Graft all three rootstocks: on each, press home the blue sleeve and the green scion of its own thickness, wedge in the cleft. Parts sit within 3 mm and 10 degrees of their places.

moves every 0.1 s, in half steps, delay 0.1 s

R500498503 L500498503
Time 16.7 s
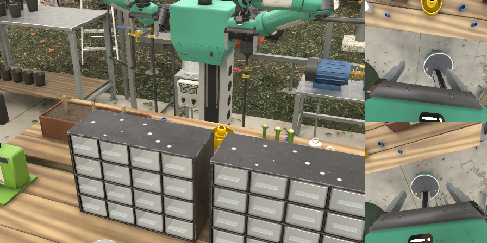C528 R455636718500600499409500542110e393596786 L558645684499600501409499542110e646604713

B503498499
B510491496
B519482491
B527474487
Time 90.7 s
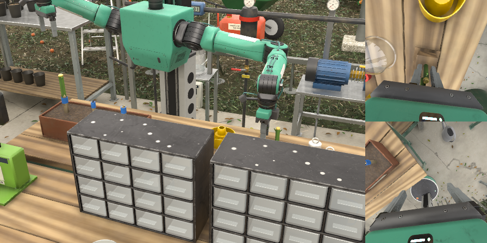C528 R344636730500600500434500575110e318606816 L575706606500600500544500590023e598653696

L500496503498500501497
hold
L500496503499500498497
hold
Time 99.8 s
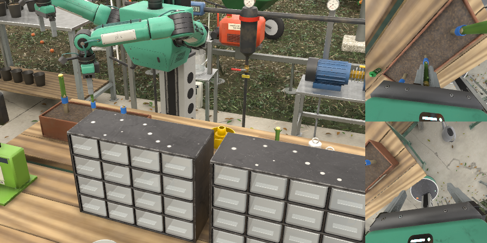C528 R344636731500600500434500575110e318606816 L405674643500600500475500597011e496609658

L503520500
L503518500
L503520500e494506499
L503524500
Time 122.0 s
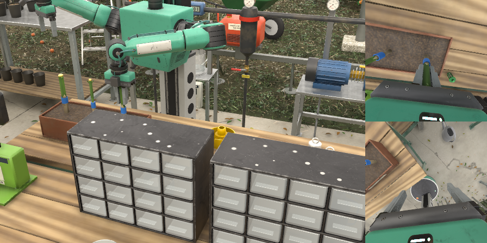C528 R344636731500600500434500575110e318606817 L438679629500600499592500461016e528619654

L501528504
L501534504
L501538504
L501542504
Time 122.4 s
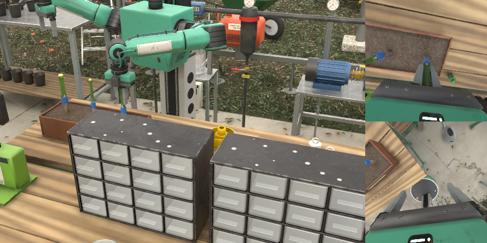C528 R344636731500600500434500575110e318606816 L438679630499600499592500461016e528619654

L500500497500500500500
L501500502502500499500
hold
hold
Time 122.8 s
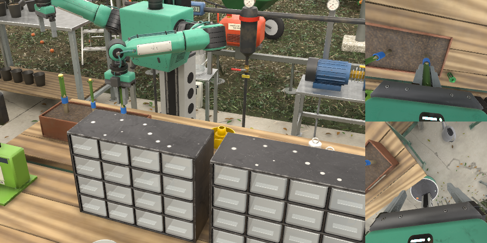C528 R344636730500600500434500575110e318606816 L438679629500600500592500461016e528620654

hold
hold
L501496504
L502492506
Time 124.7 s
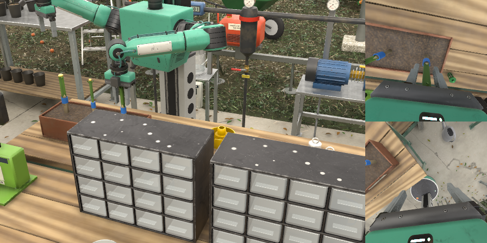C528 R344636730500600500434500575110e318606817 L438679629499600500592500461038e528620654

L503494503
L501480504
L501460504
L501440504
L501424504502500499500e489470509
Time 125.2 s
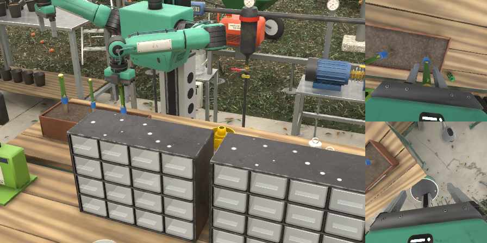C528 R344636730500600500434500575110e318606817 L438675630500600500592500461038e528618654

L503416503e485464510
L502412509500500500540e489464512
L507422531500500500540e500468513
L513436554499500498540
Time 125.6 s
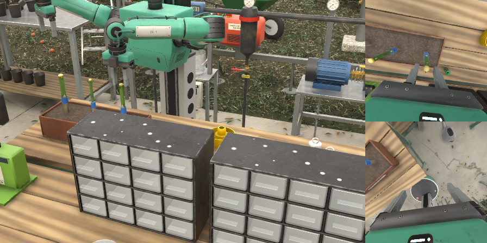C528 R344636730500600500434500575110e318606817 L438657630500600500592500462048e527611657

L515452565499500498540
L515468565500500500500
L512478549
L507486531
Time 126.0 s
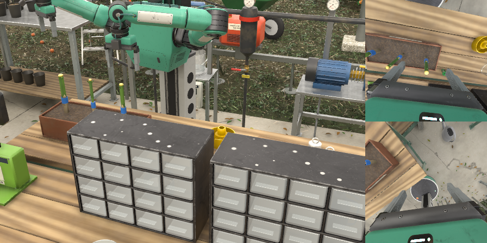C528 R344636731500600500434500575110e318606817 L440646643500600499592500461110e531606659

L504494515
hold
hold
L501498502
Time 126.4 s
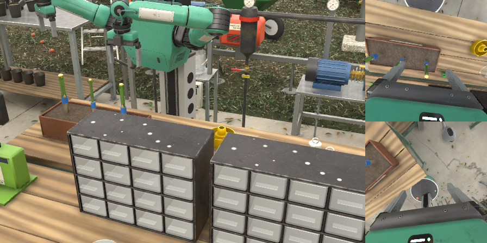C528 R344636730500600500434500575110e318606816 L441645647500600500592500461110e532606660

hold
hold
hold
hold
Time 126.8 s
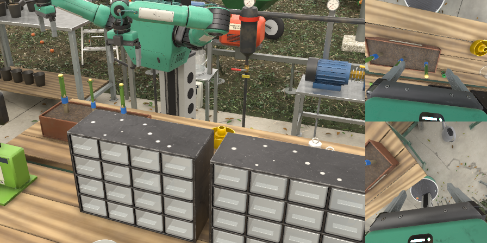C528 R344636730500600500434500575110e318606816 L441645647500600500592500461110e532606660

hold
hold
hold
hold
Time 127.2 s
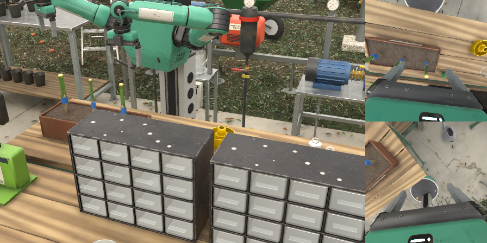C528 R344636730500600500434500575110e318606816 L441645647500600500592500461110e532606660

done
